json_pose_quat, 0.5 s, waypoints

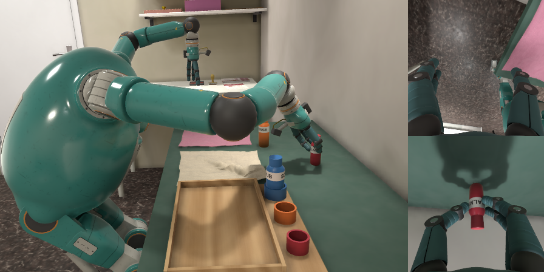R 641 -242 839, 54 1 -84, -3 100 -1, 24, tips 0 -20 145, 12 18 146, -12 23 146. L 428 421 957, 0 0 -100, 0 -100 0, 126, tips 0 75 145, 12 -74 147, -12 -74 147. Base. Camera 119 -1075 1196, 21 93 -32, 97 -24 -4
{"right": {"position": [0.641, -0.242, 0.839], "rotation": [0.282, -0.017, 0.959, -0.002], "gripper": 0.024, "thumb": [0.000, -0.020, 0.145], "index": [0.012, 0.018, 0.146], "middle": [-0.012, 0.023, 0.146]}, "left": {"position": [0.428, 0.421, 0.957], "rotation": [0.000, -1.000, -0.001, 0.000], "gripper": 0.126, "thumb": [0.000, 0.075, 0.145], "index": [0.012, -0.074, 0.147], "middle": [-0.012, -0.074, 0.147]}, "base": [0.000, 0.000, 0.000]}

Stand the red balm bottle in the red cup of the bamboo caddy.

{"right": {"gripper": 0.036, "thumb": [0.000, -0.027, 0.145], "index": [0.012, 0.025, 0.146], "middle": [-0.012, 0.026, 0.146]}, "left": {"position": [0.429, 0.420, 0.957], "rotation": [0.001, -1.000, -0.001, 0.000]}}
